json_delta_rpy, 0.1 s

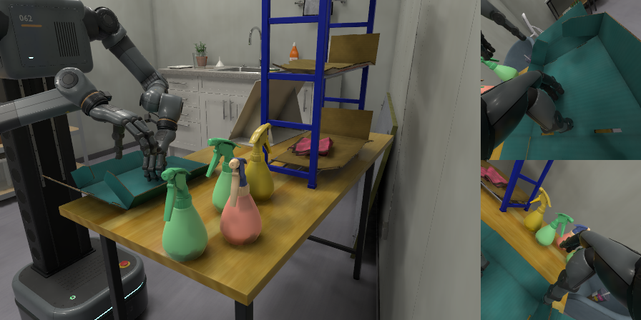R 582 -89 150, 24 6 -97, 95 21 25, 96, tips 17 -13 122, 29 104 124, 6 106 124, -18 105 121. L 478 64 18, 1 0 -100, -34 94 0, 54, tips 17 -11 123, 27 -84 124, 6 -79 124, -16 -82 121. Base. Camera 1250 -614 413, -53 78 -34, 83 56 -1

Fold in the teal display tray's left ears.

{"left": {"grip": 0.40}}
